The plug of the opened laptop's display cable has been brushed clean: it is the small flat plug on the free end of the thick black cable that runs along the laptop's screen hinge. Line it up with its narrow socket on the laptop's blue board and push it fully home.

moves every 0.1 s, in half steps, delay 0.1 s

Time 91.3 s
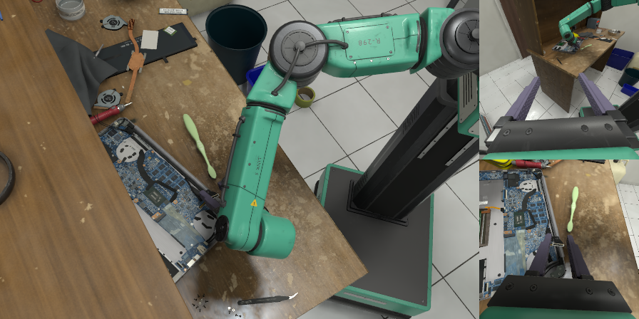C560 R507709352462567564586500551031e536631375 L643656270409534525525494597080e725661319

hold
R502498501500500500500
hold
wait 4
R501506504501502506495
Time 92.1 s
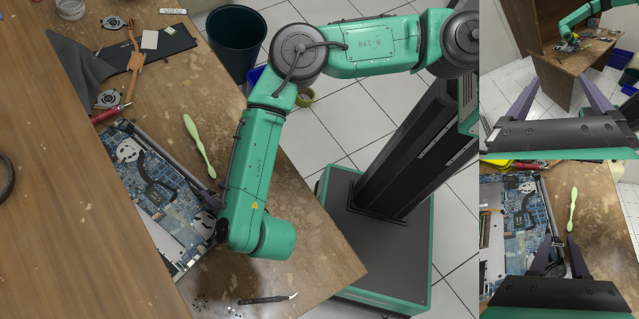C560 R508709352462567564586500551031e536631375 L643656270409534525525494597080e725661319

R500512506504502509500
R499512504504502507495
R499508502
R500506502
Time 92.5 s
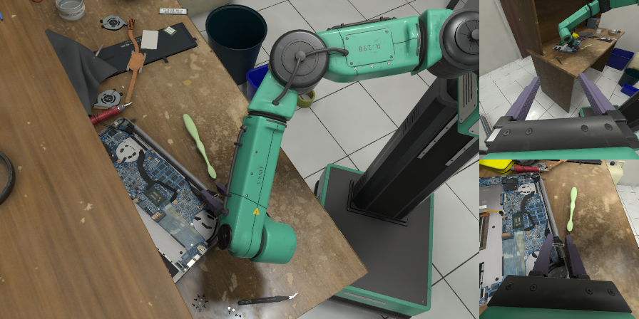C560 R507712352460563566587503550024e537633372 L643656270409534525525494597080e725661319

R500504502
hold
R502500501
hold
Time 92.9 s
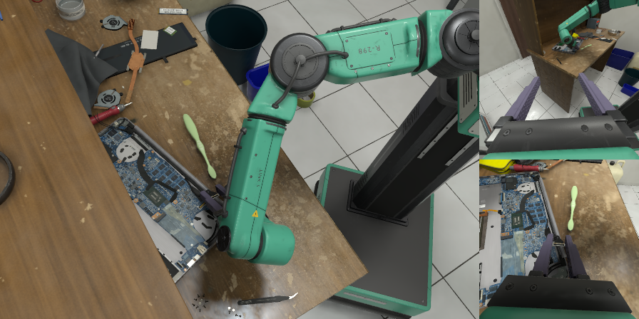C560 R507713353460563566587503550024e537633372 L643656270409534525525494597080e725661319

hold
hold
hold
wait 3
R500496502
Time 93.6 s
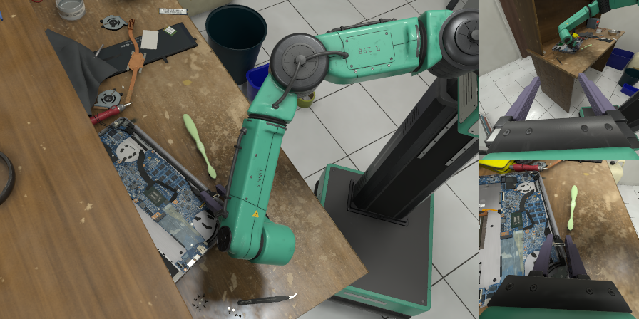C560 R507713353460564566586503550024e537633372 L643656270409534525525494597080e725661319

hold
hold
hold
hold
